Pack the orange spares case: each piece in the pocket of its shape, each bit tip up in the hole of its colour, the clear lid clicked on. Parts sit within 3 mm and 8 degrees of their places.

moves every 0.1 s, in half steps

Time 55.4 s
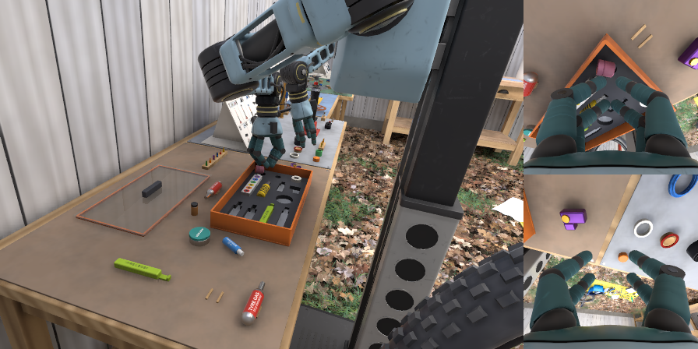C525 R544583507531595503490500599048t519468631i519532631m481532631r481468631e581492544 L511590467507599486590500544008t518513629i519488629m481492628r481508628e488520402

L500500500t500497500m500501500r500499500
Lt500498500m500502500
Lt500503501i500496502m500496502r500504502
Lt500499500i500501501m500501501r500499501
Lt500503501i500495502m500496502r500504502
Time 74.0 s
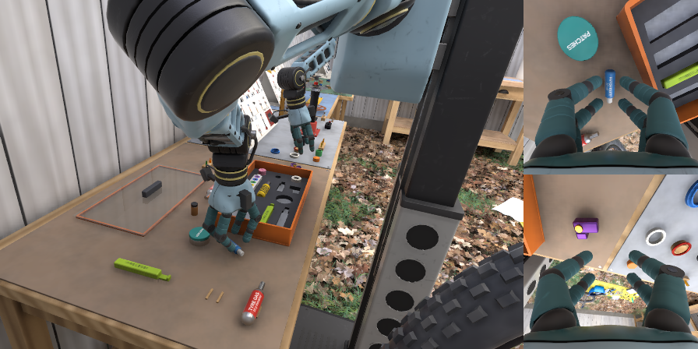C525 R542587500531595503490500599047t519468631i519532631m481532631r481468631e573496544 L494598384506600506572491569020t518519631i519482631m481481631r481519631e489504315

R484540439 L497528502t500494500i500506500
R490528457 Lt500494500i500506500m500505500r500495500
L500508500t500494500i500506500m500505500r500495500
Lt500498499i500502499m500501500r500499500
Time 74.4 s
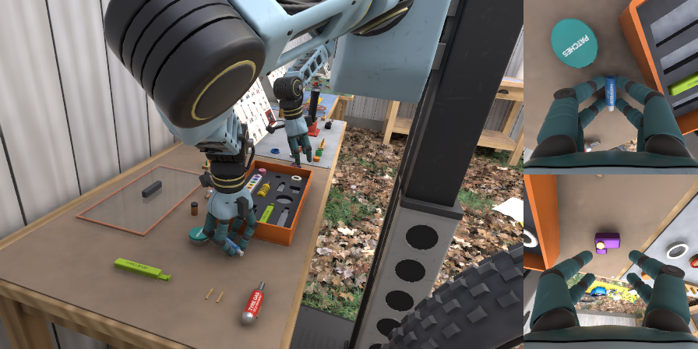C525 R540593492531595503490500599047t519468631i519532631m481532631r481468631e563501542 L493601385506600506573491568011t518513632i519486632m481486631r481514631e488505317

L502500499t500496498i500508497m500505498r500495498
L502486499t500493497i500513494m500510496r500491496
L501466502500498500500t500491496i500516493m500513494r500487494
L507440512500490500500
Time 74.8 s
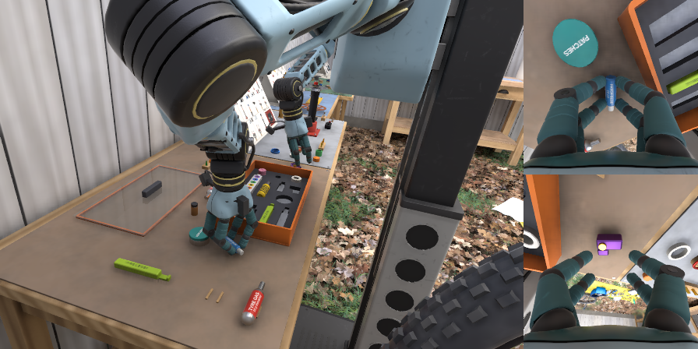C525 R540593492531595503490500599047t519468631i519532631m481532631r481468631e563501542 L493600385506600506573491568009t518513631i519487632m481487631r481513631e488505316

L514422525500476500500r500488495
L523424547500458500500
L532438566498440501500
L541462587500420500500e457540563
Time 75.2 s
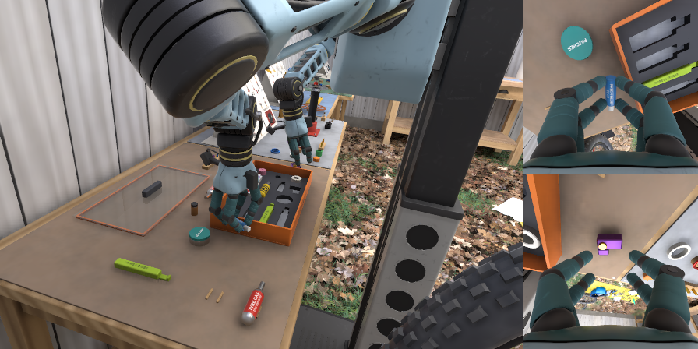C525 R540593492531595503490500599047t519468631i519532631m481532631r481468631e563501542 L496589390505600507560491579009t518513631i519487632m481487631r481513631e488504316

L547480602500406500500
L553492616500392500500
L557496625500384500500
L563500633500376500500
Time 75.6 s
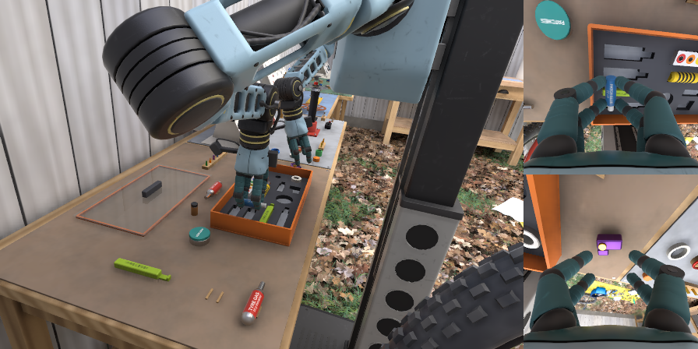C525 R540593492531595503490500599047t519468631i519532631m481532631r481468631e563501542 L503587407501600508512492599009t518513631i519487632m481487631r481513631e481515331

L564504637503374500500
L565510639503372500500
L564516634503374500500
L561520627501380502500e556578643
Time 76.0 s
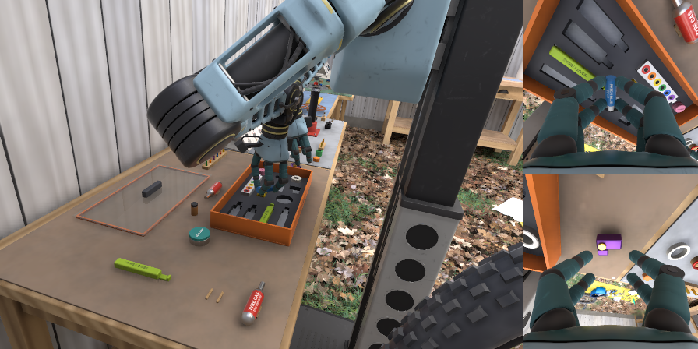C525 R540593492531595503490500599047t519468631i519532631m481532631r481468631e563501542 L512588428496600507449492586009t518513631i519487632m481487631r481513631e483532354

L557524618501390502500e545548639
L550524602501404502500e530518628
L542522589503418500500e520502613
L532518566503436500500e514494585
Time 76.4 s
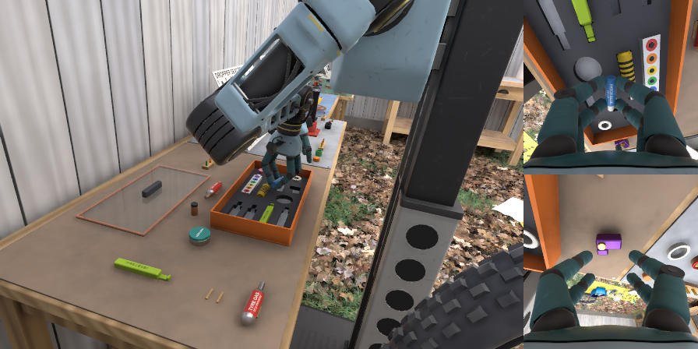C525 R540593492531595503490500599047t519468631i519532631m481532631r481468631e563501542 L520592445492600503412492547009t518513631i519487632m481487631r481513631e490538375

L522514546503454500500e510494560
L512508526501472502500e507494535
hold
hold
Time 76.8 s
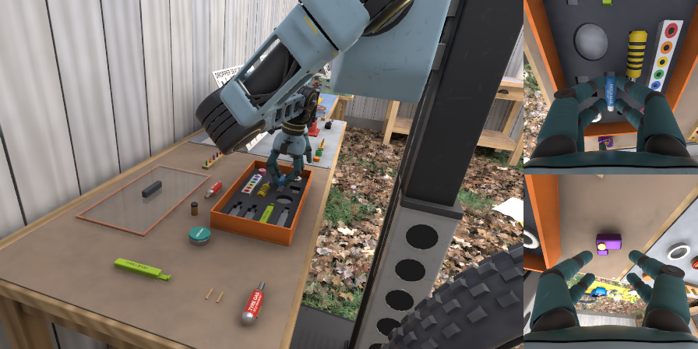C525 R540593492531595503490500599047t519468631i519532631m481532631r481468631e563501542 L522594451491600502404491528009t518513631i519487632m481487631r481513631e491537382

L502500499
L502500499502500499500
hold
hold
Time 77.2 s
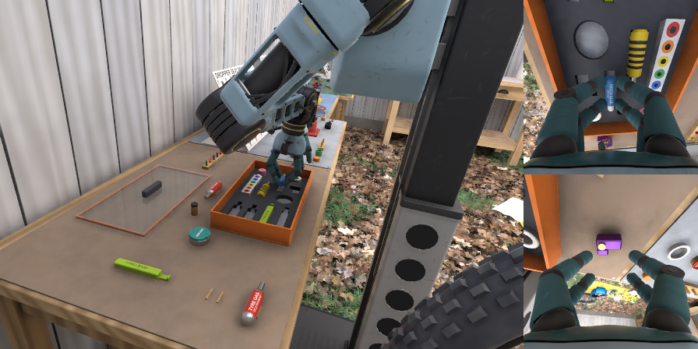C525 R540593492531595503490500599047t519468631i519532631m481532631r481468631e563501542 L523594451492600502404491527009t518513631i519487632m481487631r481513631e491537383

L500502497
L499506496
L499512496
L500516497
L500516497
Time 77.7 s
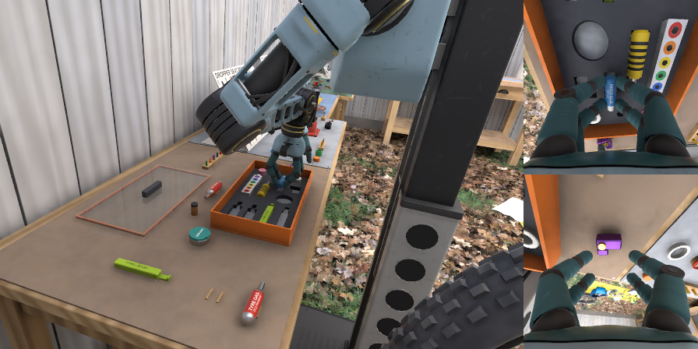C525 R540593492531595503490500599047t519468631i519532631m481532631r481468631e563501542 L522595451492600502404491527009t518513631i519487632m481487631r481513631e491537382

L502512499
hold
L500504497
hold
